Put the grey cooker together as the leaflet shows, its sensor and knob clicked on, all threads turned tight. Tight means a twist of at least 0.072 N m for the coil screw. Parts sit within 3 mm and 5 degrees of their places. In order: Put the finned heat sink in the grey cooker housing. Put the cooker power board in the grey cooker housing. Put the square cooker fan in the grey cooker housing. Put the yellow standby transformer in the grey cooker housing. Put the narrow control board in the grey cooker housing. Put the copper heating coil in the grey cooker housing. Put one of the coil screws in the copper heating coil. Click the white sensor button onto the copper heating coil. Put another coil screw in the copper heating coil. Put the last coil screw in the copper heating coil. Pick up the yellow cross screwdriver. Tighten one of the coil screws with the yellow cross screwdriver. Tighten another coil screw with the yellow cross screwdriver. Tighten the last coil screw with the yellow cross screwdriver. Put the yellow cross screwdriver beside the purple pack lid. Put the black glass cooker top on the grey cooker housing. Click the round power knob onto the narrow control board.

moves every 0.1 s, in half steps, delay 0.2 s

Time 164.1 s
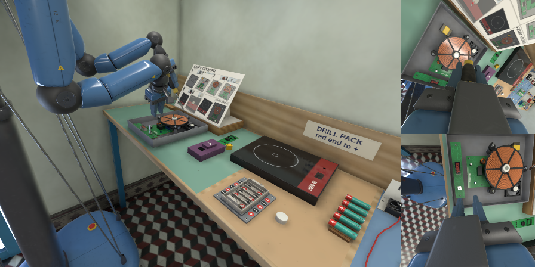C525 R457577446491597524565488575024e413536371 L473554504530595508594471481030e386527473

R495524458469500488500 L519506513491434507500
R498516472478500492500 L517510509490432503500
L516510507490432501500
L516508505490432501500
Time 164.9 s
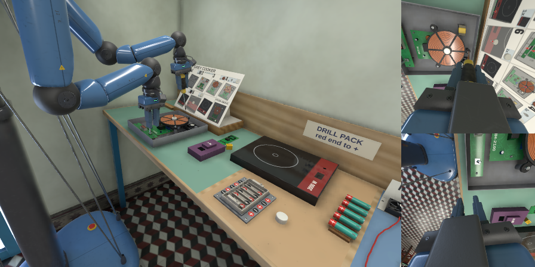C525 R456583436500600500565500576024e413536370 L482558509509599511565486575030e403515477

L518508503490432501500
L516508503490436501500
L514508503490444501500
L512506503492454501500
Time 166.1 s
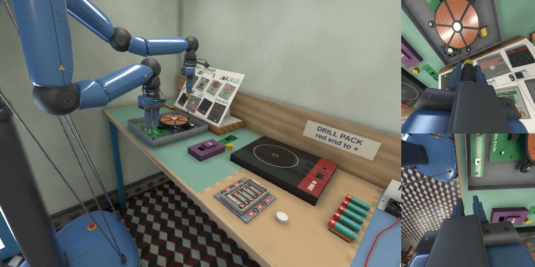C525 R456583436500600500565500576024e413536370 L489561510500600501491499600030e414503482

L500514500
L500516500498498500500
L500512500498500498500
L500508500500512498500
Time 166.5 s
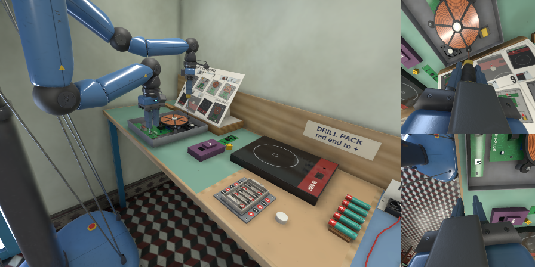C525 R456583436500600500565500576024e413536370 L489564510500600500490500599030e414502483

L498508498500526500500
L498510498500542500500
L498512498500560500500
L498512500498582500500
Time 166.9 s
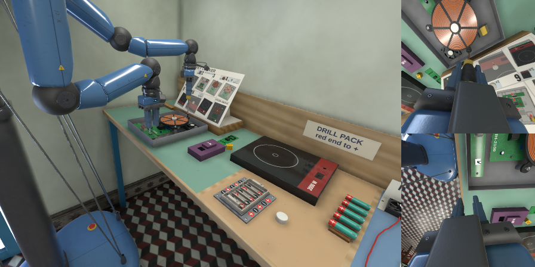C525 R456583436500600500565500576024e413536370 L489565510501600500514500599030e414502483

L498512500498600500500
L498512500498608500500
L498512500500608500500
L498512500500608500500
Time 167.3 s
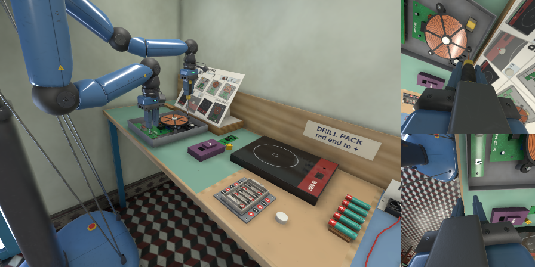C525 R456583436500600500565500576024e413536370 L488565510500600500571500571030e413503483

L498512502498610500500
L498512502498610500500
L498512502498610500500
L498512502500608500500
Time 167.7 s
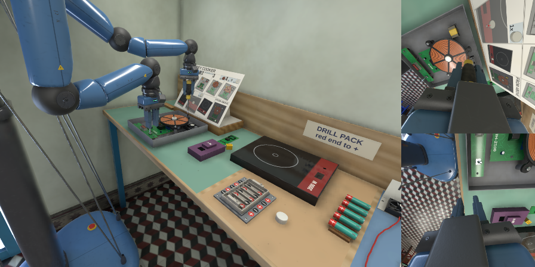C525 R456583436500600500565500576024e413536370 L488565511500600500600500497030e413503483

L500512502500608500500
L500512500500610500500
L500512500500608500500
L502512502498608500500
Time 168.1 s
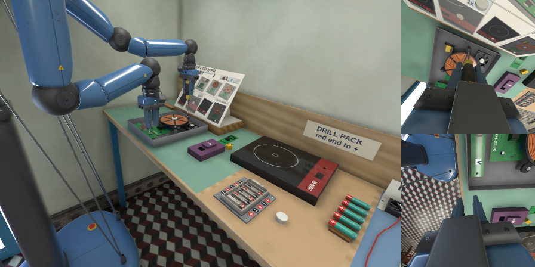C525 R456583436500600500565500576024e413536370 L488565511501600500558500419030e413503483

L502512502498610502500
L502512500500610500500
L500512498500608500500
L500512498500608500500
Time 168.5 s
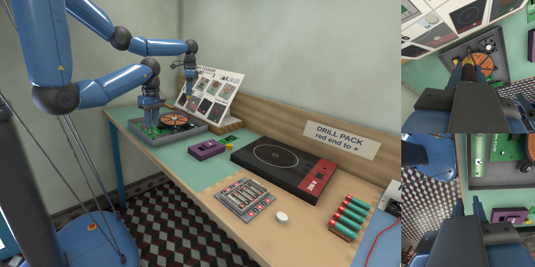C525 R456583436500600500565500576024e413536370 L489565511500600500491500400030e414502483

L502512498500610500500
L502512498500610500500
L500512498498608500500
L500512498498608500500
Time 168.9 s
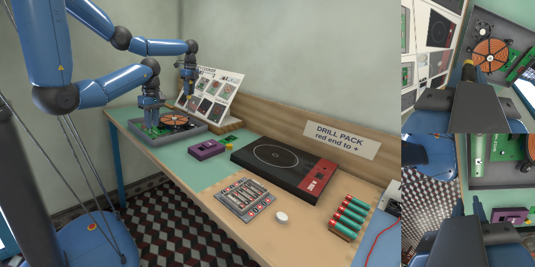C525 R456583436500600500565500576024e413536370 L489565511500600500421501439030e414501483

L500512498500608500500
L500512496500610500500
L500512498500602500500
L500512498498564500500
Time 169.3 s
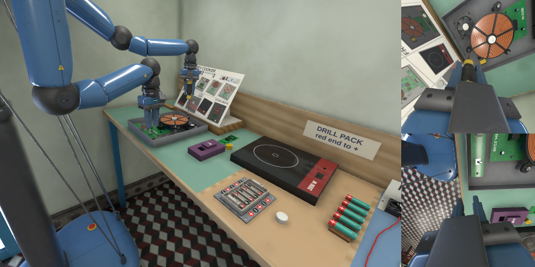C525 R456583436500600500565500576024e413536370 L489565511500600500403500525030e415501483

hold
hold
hold
L498500498
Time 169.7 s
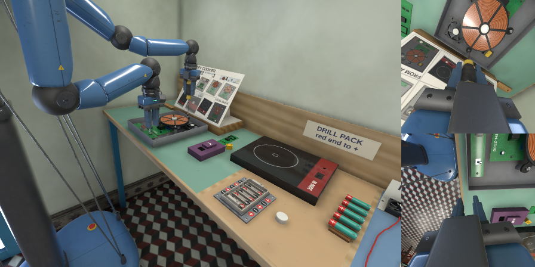C525 R456583436500600500565500576024e413536370 L489565511500600500409500542030e415501483

L498492498500492500500
L500490500500452500500
L500494502500410500500
R498498498500500498500 L498496502500392500500
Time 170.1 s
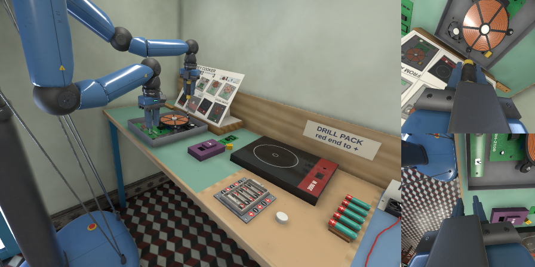C525 R456583436500600500565500576024e413536370 L489564511500600500404500527030e414502483

L498498502500388500500
R500500500 L498498502500388500500
L498498502500388500500
L498500502500388500500
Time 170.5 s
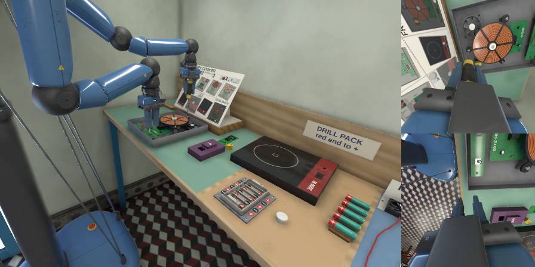C525 R456583436500600500565500576024e413536369 L489564511500600500421500438030e414502483

L498500500500388500500
L496500500500386500500
L496498500498386500500
L496498500498388500500
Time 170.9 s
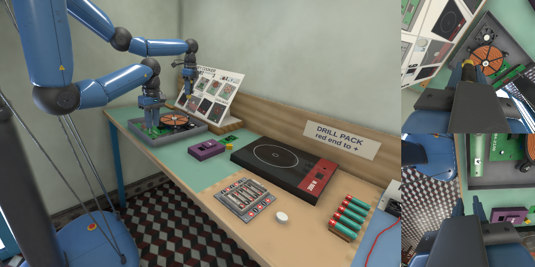C525 R456583436500600500565500576024e413536369 L488564511500600500495500400030e413503483

L498500498500388500500
L498500498500388500500
L498500498500388500500
L498498498500386500500
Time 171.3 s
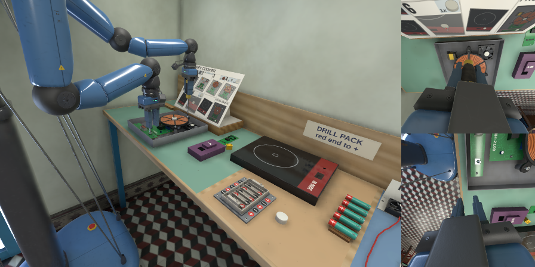C525 R456583436500600500565500576024e413536369 L488564511500600500572499431030e413503483

L500498496500386500500
L500498496500388500500
L500498498500388500500
L502498498500388500500
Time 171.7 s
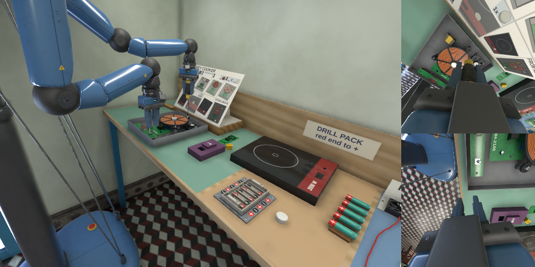C525 R456583436500600500565500576024e413536369 L488564510500600500600500499030e413503483

L502500498500386500500
L502500498500386500500
L502500498500396500500
L500504498500436500500
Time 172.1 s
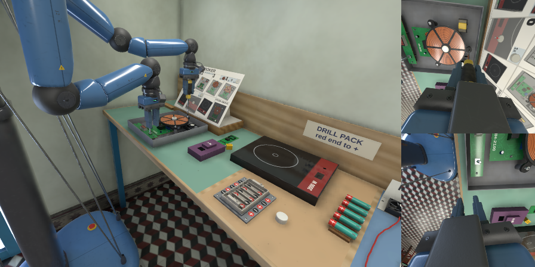C525 R456583436500600500565500576024e413536369 L488564510500600500566500575030e413503483

L498508498500480500500
L498510500500520500500
L498508500500550500500
L498508500500580500500
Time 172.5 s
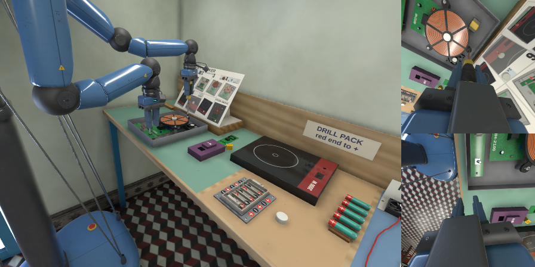C525 R456583436500600500565500576024e413536369 L488565510500600500549500587030e413503482

L496508500500606500500
L498508502498618500500
L498508502498620502500
L498508502500620502500
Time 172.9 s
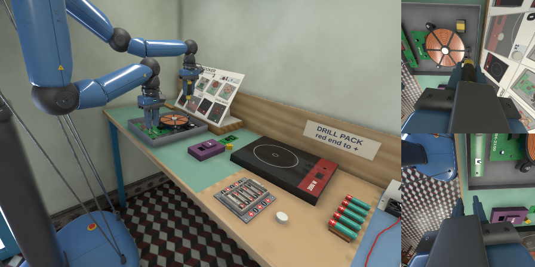C525 R456583436501600500565499576024e413536369 L488565510501600500597499523030e413503483

L498508502500620500500
L498508502498622500500
L500508502498622500500
L500508502500620500500
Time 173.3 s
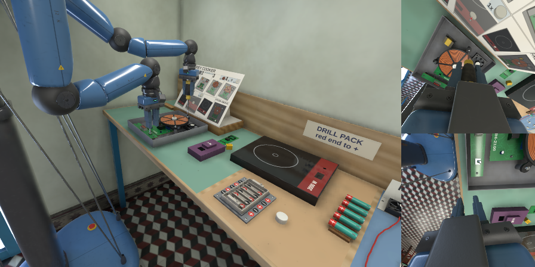C525 R456583436500600500565499576024e413536369 L488565511501600500585500447030e413503483

L500508502500620500500
L502508502500620500500
L502508500500620502500
L502508500500620500500
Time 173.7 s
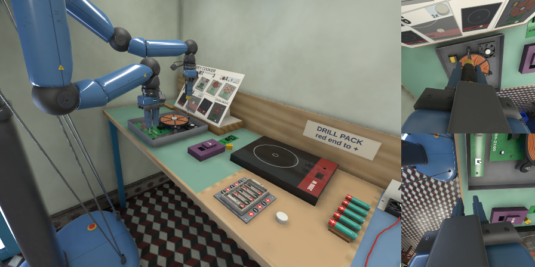C525 R456583436501600500565499576024e413536369 L488565511501600500500500400030e413503483

L502508500500622500500
L502508500498622500500
L502508500500620500500
L500508498500620500500
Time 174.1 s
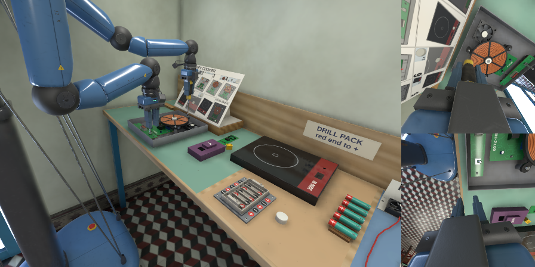C525 R456583436501600500565499576024e413536369 L489565511500600500429500430030e414501483

L500508498500620500500
L500508498500620500500
L500508498500614500500
L500508498500572500500
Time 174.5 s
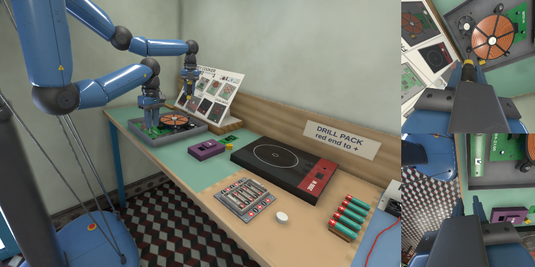C525 R456583436501600500565499576024e413536369 L489565511500600500402500522030e414501483

hold
hold
L500508500498502500500
hold
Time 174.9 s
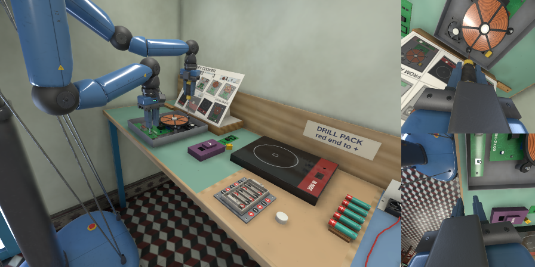C525 R456583436501600500565499576024e413536369 L489565511500600500409500541030e414501483

hold
hold
L498500500
L498494500500492500500
L500492500500452500500
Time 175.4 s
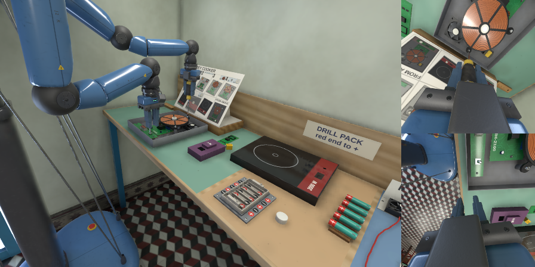C525 R456583436500600500565499576024e413536369 L489565511500600500409500542030e414502483

L500494502500410500500
L498496502500392500500
L498496502500388500500
L498498502500388500500
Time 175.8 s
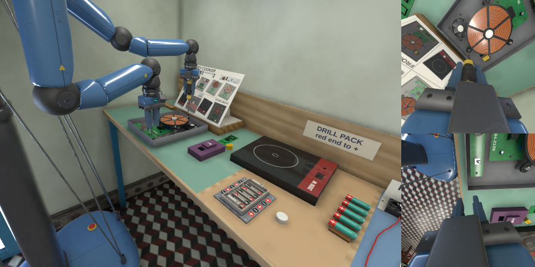C525 R456583436500600500565500576024e413536369 L489564511500600500400500497030e414502483

L498500502500388500500
L498500502500386500500
L498498502500386500500
L498498500500388500500
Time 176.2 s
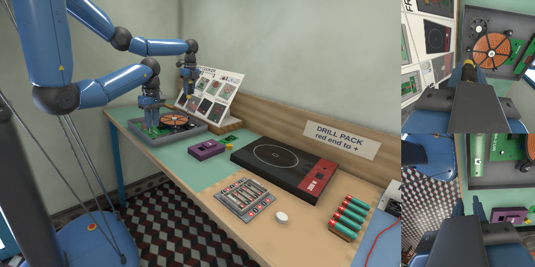C525 R456583436500600500565500576024e413536369 L489564511500600500436500423030e414502483

L496500498500388500500
L496500498500388500500
L498498498500386500500
L498498498498386500500
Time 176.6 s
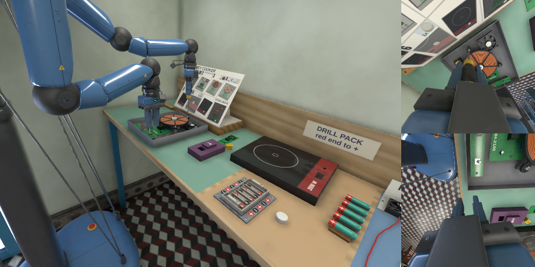C525 R456583436500600500565500576024e413536369 L488564511500600500517500401030e413503483

L498500498498388500500
L498500498500388500500
L498500498500388500500
L500498496500388500500
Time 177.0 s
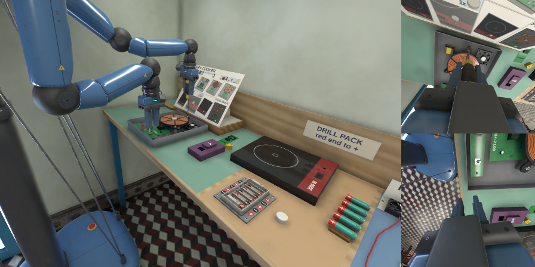C525 R456583436500600500565500576024e413536369 L488564511500600499585499448030e413503483

L500498498500386500500
L502498498500386500500
L502500498500388500500
L502498498500388500500
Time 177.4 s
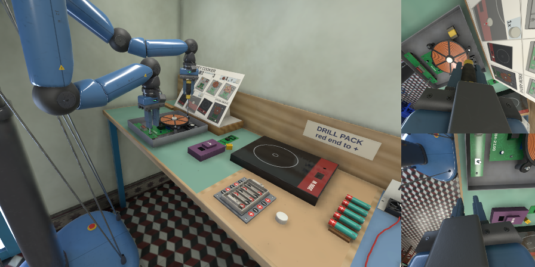C525 R456583436500600500565500576024e413536369 L488564510500600499591500541030e413503483

L500500498500396500500
L500504498500434500500
L500508498500480500500
L500508500500520500500
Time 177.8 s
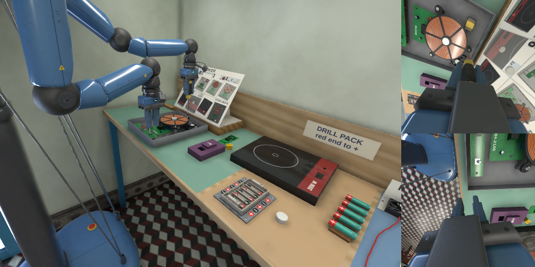C525 R456583436500600500565500576024e413536369 L488564510501600499546500589030e413503483

L498508500500550500500
L496508500500580500500
L496508500500606500500
L498510502500618502500
